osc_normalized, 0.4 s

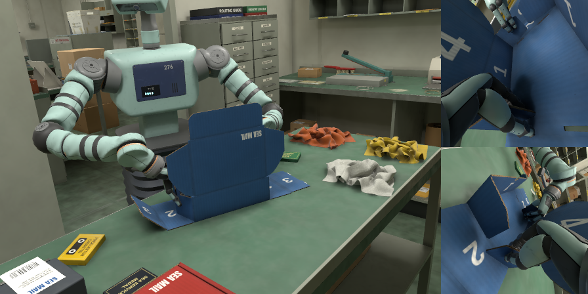R 511 -95 45, 25 8 -96, -10 99 6, 0, tips 11 32 104, 18 39 105, 3 44 105. L 513 123 15, 14 5 -99, -56 83 -4, 25, tips 10 0 105, 17 -34 102, 3 -42 104. Base. Camera 1414 -356 510, -87 37 -32, 42 91 -7

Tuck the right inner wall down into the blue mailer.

[0.014, -0.001, 0.005, 0.009, -0.006, -0.010, 0.99, 0.000, 0.000, 0.000, 0.000, 0.000, 0.000, 0.000, 0.000, 0.000, 0.021, 0.002, 0.003, 0.000, 0.000, 0.000, 0.87, 0.001, -0.035, 0.005, 0.002, 0.021, -0.009, 0.000, 0.000, 0.000, 0.000, 0.000, 0.000]
